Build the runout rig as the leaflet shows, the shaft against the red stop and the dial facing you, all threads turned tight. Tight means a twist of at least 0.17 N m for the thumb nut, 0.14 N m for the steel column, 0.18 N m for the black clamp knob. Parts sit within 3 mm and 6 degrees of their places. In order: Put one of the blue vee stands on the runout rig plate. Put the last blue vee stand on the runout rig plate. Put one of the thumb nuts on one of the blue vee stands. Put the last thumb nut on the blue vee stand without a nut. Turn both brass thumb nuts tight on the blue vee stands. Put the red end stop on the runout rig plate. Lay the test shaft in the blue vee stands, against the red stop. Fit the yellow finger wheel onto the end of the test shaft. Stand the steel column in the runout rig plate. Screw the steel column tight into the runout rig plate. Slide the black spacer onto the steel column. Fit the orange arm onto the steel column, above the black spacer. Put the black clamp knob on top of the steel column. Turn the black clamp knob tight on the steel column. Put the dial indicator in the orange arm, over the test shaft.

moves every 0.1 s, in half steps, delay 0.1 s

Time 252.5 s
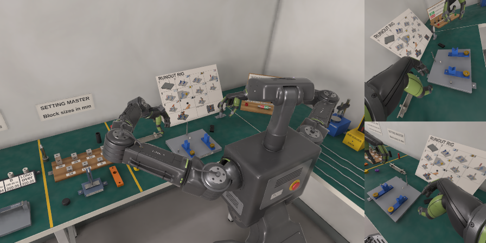C535 R567676535460587471432493573036t515521624i524572625m507573625r490540566l479539559e674644507 L484683503529596499468509406036t515479624i524428626m506428625r490459566l478461560e457632407

R525474531486548512500 L447498514498448489500e500488486
R522480526488542511500 L447498514498446489500e499494488
R516482521492534510500 L445498515501446490500e499494488
R512488514494524506500 L447500514504448492500e499496488
R507490507498514504500 L449498514506448491500e500496493
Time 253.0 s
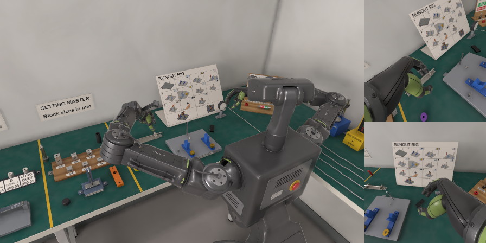C535 R572670544441578482469498595036t515521624i524572625m507573625r490540566l479539559e680645502 L469683508536592514519507402036t515479624i524428626m506428625r490459566l478461560e457630403

R504494502498508501500 L448498513506446491500e502494499
R503496501 L448498513506446491500e501496502
L449500514506446491500e500502507
L449500517506446491500e499510513
L449498517506446491500e498520518
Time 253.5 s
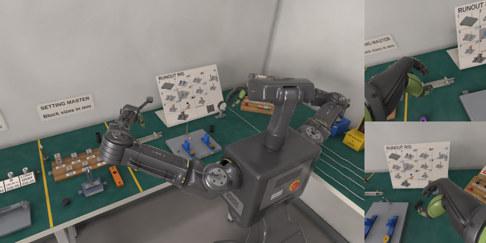C535 R573669545438577485476500597036t515521624i524572625m507573625r490540566l479539559e680644502 L454683513531588536565508424036t515479624i524428626m506428625r490459566l478461560e457629402

L449500514506446491500e499520520
L449504514508446490500e503512529
L452508515509446492500
L457514514508446494500
L458520513509446496500
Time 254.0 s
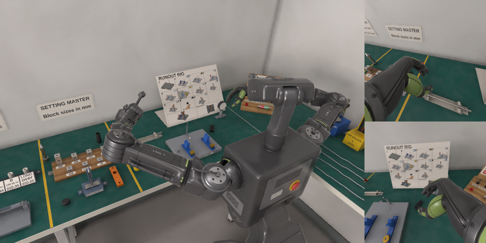C535 R573669545438577485476500597036t515521624i524572625m507573625r490540566l479539559e680644502 L440684518515583553594505466036t515479624i524428626m506428625r490459566l478461560e457633408

L458524513511446495500e515512555
L463526513511450495500
L469524511508456497500
L476518507506464498500
L483512504506476498500
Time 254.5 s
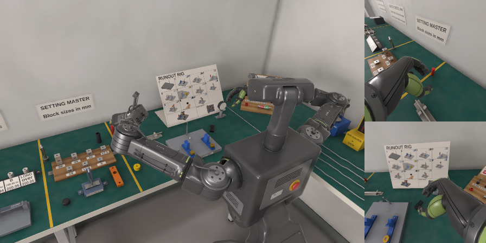C535 R573669546438577485476500597036t515521624i524572625m507573625r490540566l479539559e680645502 L428691523491578562599501513036t515479624i524428626m506428625r490459566l478461560e461637422

L489506502504486499500
L496502501501492502500
L499500498500496500500
hold
hold
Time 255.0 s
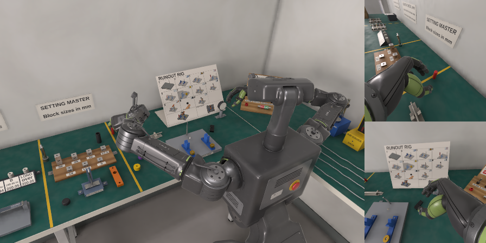C535 R574669546438577485476500597036t515521624i524572625m507573625r490540566l479539559e680645502 L425693524482576562596501526036t515479624i524428626m506428625r490459566l478461560e463639427

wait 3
L498496497
hold
hold
L501498497
hold
L499500498
L487506506
L474512515
